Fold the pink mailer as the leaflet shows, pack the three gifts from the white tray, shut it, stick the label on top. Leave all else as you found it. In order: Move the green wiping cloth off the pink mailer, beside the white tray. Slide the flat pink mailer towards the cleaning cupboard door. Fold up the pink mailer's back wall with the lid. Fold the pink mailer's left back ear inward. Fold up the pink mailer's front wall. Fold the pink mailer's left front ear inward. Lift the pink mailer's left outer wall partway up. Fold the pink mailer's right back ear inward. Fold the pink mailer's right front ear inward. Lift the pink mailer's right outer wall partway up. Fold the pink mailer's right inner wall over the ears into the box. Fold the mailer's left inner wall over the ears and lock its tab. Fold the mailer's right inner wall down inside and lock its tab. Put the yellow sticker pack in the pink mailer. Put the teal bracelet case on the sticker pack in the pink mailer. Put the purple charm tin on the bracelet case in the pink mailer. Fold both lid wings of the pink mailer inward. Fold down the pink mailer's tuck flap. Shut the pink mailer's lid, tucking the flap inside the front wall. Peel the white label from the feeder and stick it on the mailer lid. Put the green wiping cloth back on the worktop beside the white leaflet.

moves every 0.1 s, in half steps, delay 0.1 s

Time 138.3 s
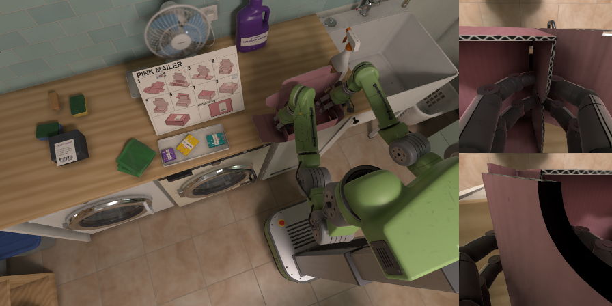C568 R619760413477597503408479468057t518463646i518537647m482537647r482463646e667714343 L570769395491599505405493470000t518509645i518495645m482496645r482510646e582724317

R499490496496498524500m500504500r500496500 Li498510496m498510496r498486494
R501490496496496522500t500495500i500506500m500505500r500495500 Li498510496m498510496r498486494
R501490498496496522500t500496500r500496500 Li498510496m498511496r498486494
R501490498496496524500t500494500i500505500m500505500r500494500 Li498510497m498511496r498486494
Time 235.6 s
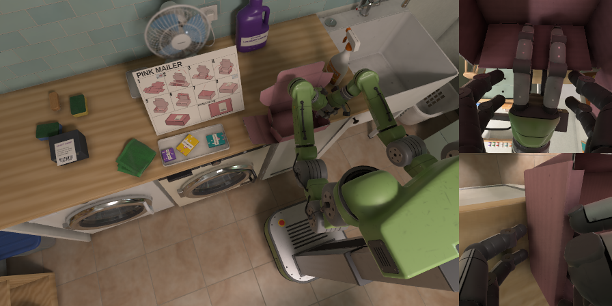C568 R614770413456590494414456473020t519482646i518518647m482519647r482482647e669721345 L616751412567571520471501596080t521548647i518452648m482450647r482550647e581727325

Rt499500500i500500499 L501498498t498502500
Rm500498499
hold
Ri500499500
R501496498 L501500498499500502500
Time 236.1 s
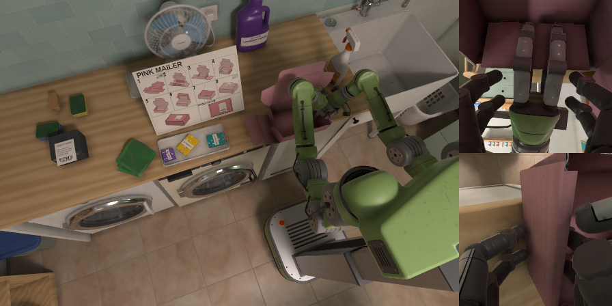C568 R614770413456590494414456473020t518482646i518519646m482519647r482482647e669721345 L616750412568571520471501596083t519550647i518450647m482450647r482550647e581727325

R503490497 L501500498501500504500
R504486495 L503500499499500508500
R504486495500502500500r500501500 L503502499497500509500
R504490495i500495500m500499500r500505500 L503502499496500511500
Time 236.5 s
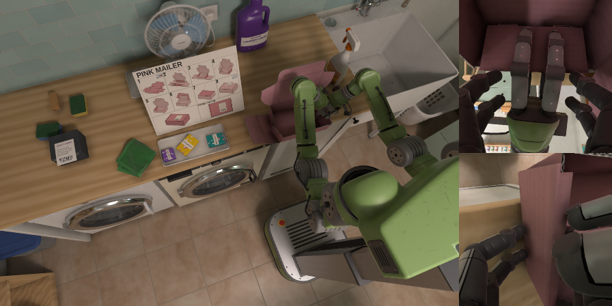C568 R615768412456590494414456473021t518481647i518518647m482519647r482481647e669721344 L616750412564574520471500596084t519550647i518450647m482450647r482550647e582726325

R501498496m500500499 L503502499495500513500
Rt500503499i500497499m500497499r500503499 L503502499498500512500i500500499
R501502498t500507498i500492497m500491497r500508497 L503502499499500510500
Rt500511496i500486494m500485495r500514494 L501500498497500508500
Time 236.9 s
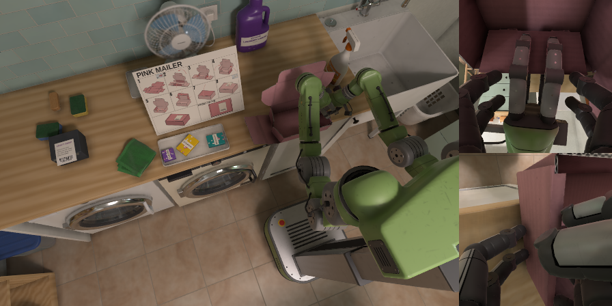C568 R615768412456590494414456474019t518482647i518517647m482518646r482483647e670720344 L617751412558580517471500596084t519550647i518450647m482450647r482550647e583725327

Rt500511495i500485493m500484494r500515493 L501500498498500506500
Rt500511496i500488495r500515494
Ri500492497m500490497r500513495 L501502498499500502500
Li500501501
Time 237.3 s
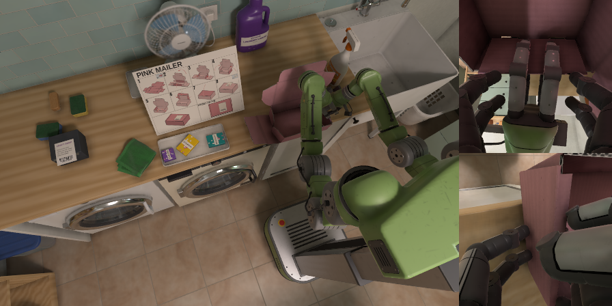C568 R615769412456590494414456474007t518486645i518510644m482511644r482488645e670721344 L617751412555582516471501596084t519550647i518449646m482450647r482550647e584724328

Ri500491497m500489496 Lt499501500
Lt499501499
hold
hold
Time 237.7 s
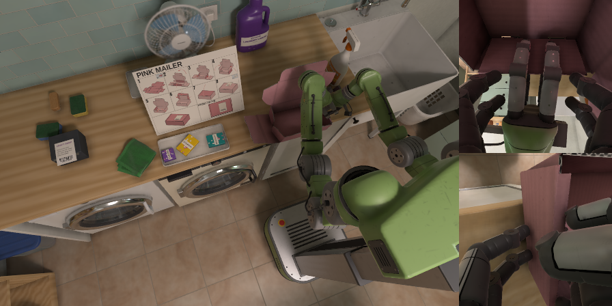C568 R615768412456590494414456474007t518487645i518510645m482511645r482489645e670721344 L617752412555582516471501596085t518550647i518449647m482450647r482550647e584723329

L501504498
L499508497
L499510497t501500500i500502500
L499512497
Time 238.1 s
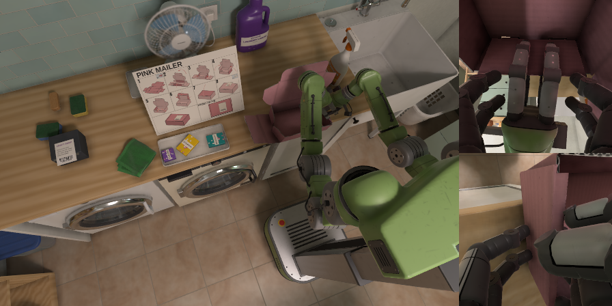C568 R615769412456590494414456474007t518487646i518510645m482511645r482488645e670721344 L617752412555582516471501596085t518550646i518449647m482450647r482550647e584724328

L499514496
L498512495
L499506497
Lt500499501
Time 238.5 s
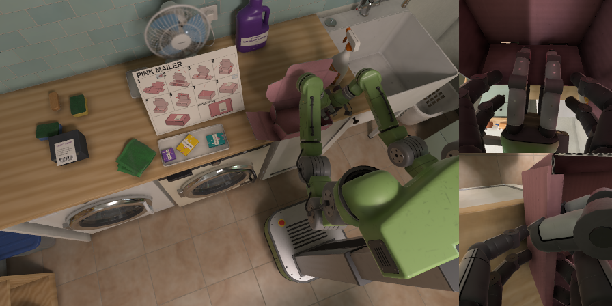C568 R615768412456590494414456474006t518487645i518509645m482511645r482488645e670721344 L616755412555582516471501596084t519550646i518451647m482450647r482550647e584725328

hold
hold
L501502496
L499506496
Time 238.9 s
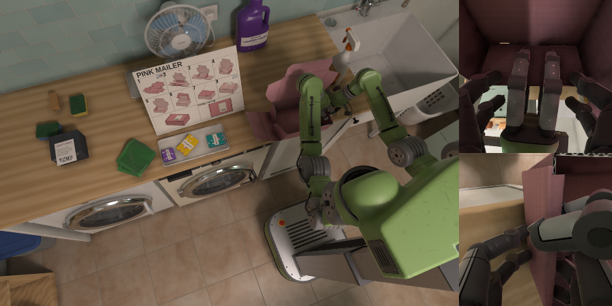C568 R615768412456590494414456474006t518487645i518509645m482510645r482488645e670721344 L616755412555582516471501596083t519550647i518451647m482450647r482550647e584725328

L497510497
L497508497t499500500i500499500
L499508497
L499508497
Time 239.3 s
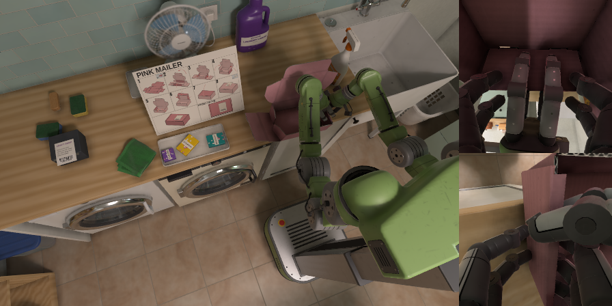C568 R615768412456590494414456474006t518487645i518509645m482511645r482488645e670721344 L616757412555582516471501596083t518550647i518451647m482450647r482550647e584726327

hold
Rm500491496r500513494
L501500498t501500499
hold
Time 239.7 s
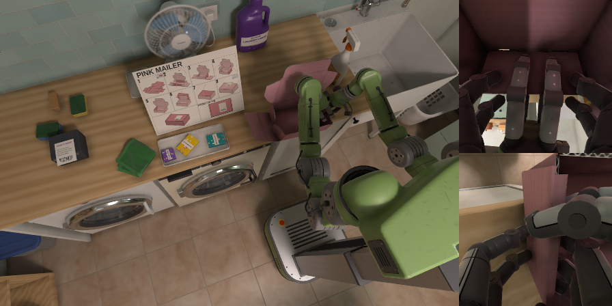C568 R615768412456590494414456474006t518487645i518510645m482511645r482488645e670721344 L615758412555582516471501596084t518550647i518450647m482450647r482550647e584726327

L501498498
L499492497
L497484497
L497482497t500500501
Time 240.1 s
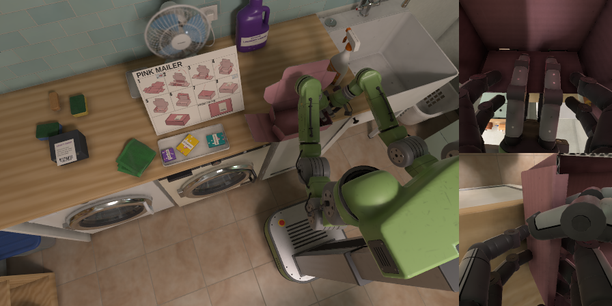C568 R615768412456590494414456474006t518487645i518510645m482511645r482489645e670721344 L615757412555582516471501596084t519550646i518450647m482450647r482550647e584726327

L499482497
L501482498
L503482499
L506482500
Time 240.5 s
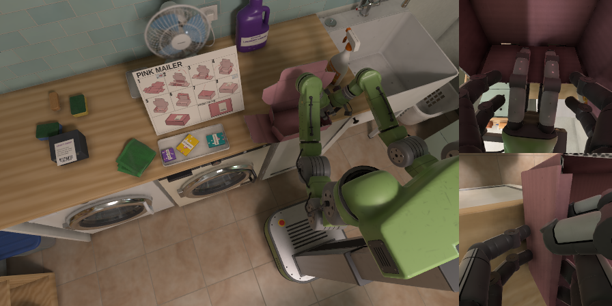C568 R615768412456590494414456474007t518488645i518510645m482512645r482489645e670721344 L615753412555582516471501596084t519550647i518450647m482450647r482550647e584725328

L506484500
L505492498
hold
hold
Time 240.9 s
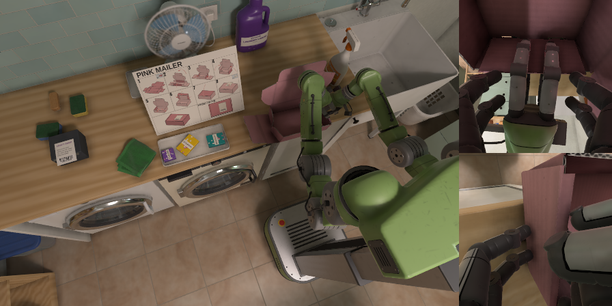C568 R615768412456590494414456474007t518488645i518511645m482512645r482489645e670721344 L616751412555582516471501596084t519550647i518450647m482450647r482550647e584723328

L499498497
Rt500507497m500490496r500511495
Rt500506497i500492496m500491497r500509496 L501500498
Rt500505498i500493497m500493498r500508497 L503502499
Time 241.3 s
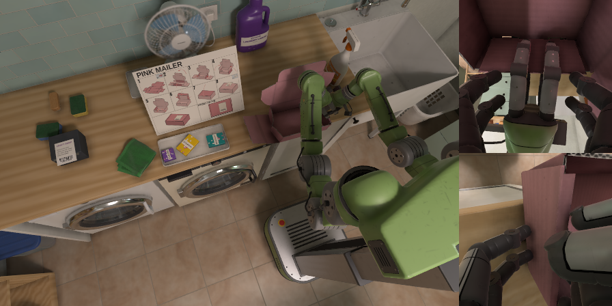C568 R615768412456590494414456474007t518488645i518511645m482512645r482489645e670721344 L616751412555582516471501596084t519550647i518450647m482450647r482550647e584723328

Ri500494497r500507497 L504502499
Rt500504498 L504502499
Ri500495498r500506498 Li500501500
Rt500504499m500494498
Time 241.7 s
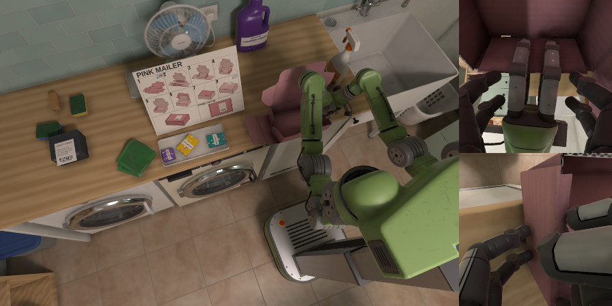C568 R615769412456590494414456474008t518487645i518511645m482512646r482489645e670721344 L617751412555582516471501596084t519550647i518449646m482450647r482550647e584723329

Ri500496498r500506498
hold
Rr500506498
Lt499500499
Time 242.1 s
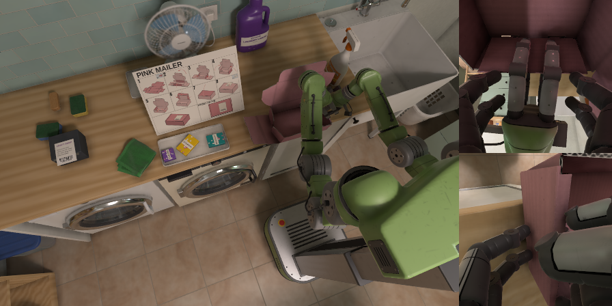C568 R615768412456590494414456474008t518487646i518511645m482512646r482489645e670721344 L617751412555582516471501596084t519550647i518449646m482450647r482550647e584723329

hold
Rr500505498 L504500499
L509500499i500502501
L507504498
L503508499t501500501
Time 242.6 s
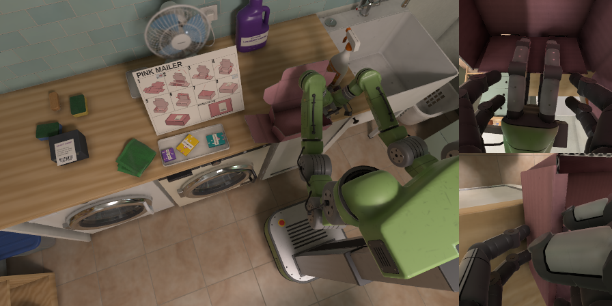C568 R615768412456590494414456474008t518487646i518511645m482512646r482489645e670721344 L618752412555582516471501596084t518550646i518450646m482450647r482550647e585723329

L499510497i500502500
Ri500498499m500496498 L499512497
L497512497
L495510496
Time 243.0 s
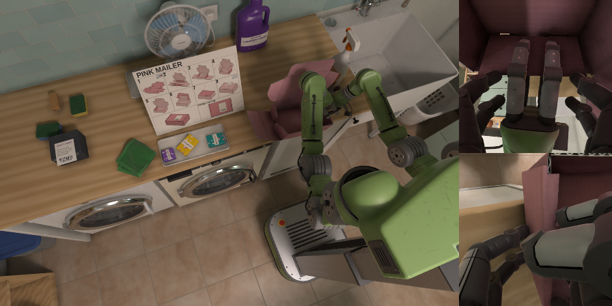C568 R615769412456590494414456474008t518486646i518510645m482511645r482488646e670721344 L618753413555582516471500596084t519550647i518450647m482450647r482550647e585724329

L493510495
Rm500497499r500507497 L493506495
hold
hold
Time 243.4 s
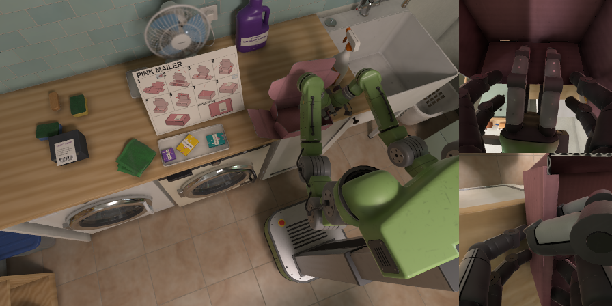C568 R615768412456590494414456474007t518487646i518510645m482511645r482488645e670721344 L616755412555582516471501596083t519550647i518451647m482450647r482550647e584725328

L501500496
Lt499500500
L501498498i500499500
L499492497501500498500
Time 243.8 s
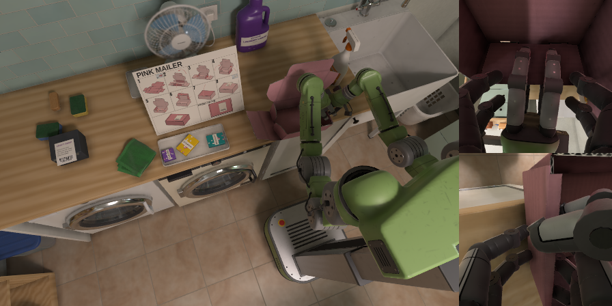C568 R615768412456590494414456474007t518487646i518511645m482511645r482488645e670721344 L616755412555582516471501596083t519550647i518451647m482450647r482550647e584725328

L499488497503500497500
L499486497503500497500
R499498497 L503484499501500496500
L506486500501500496500
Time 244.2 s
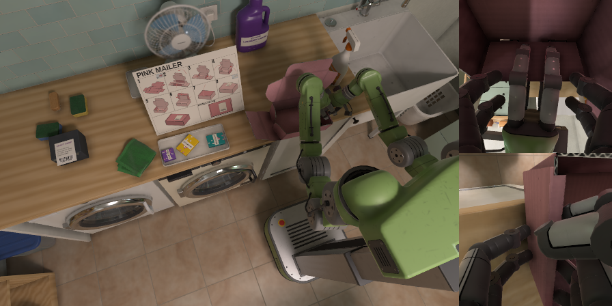C568 R615768412456590494414456474007t518488645i518511645m482512645r482489645e670721344 L616753412556581517471500596084t518550647i518450647m482450647r482550647e584725327

Rm500494497r500504498 L508490501501500496500
L512496502
L512498502501500496500
L509500499
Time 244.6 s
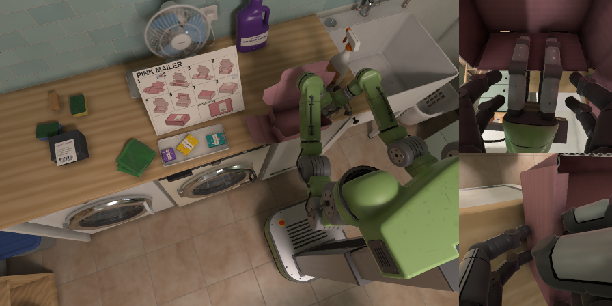C568 R615768412456590494414456474008t518487646i518511645m482513645r482490644e670721344 L618751413558580517471500596084t518550647i518450647m482450647r482550647e584724328

L503500497
hold
Ri500494498r500504499
hold
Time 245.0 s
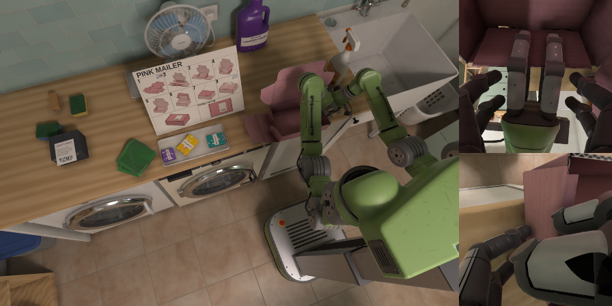C568 R615768412456590494414456474008t518488645i518513645m482513645r482489644e670721344 L619751413559579518471500596084t518550647i518450647m482450647r482550647e584724328

L499500497499500502500
L497504497499502502500
L497504497499502502500
L496504494499502502500
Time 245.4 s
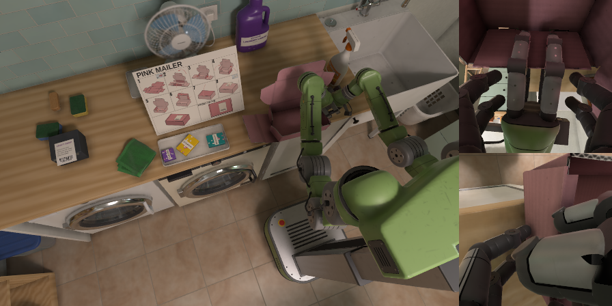C568 R615768412456590494414456474008t518488645i518512646m482513645r482489644e670721344 L619751413558579517472500596084t518550647i518450647m482450647r482550647e584724328

L496504494499502504500
L497506497
Rm500493497r500503499 L497506497499500504500t501500500
L495508496498500506500
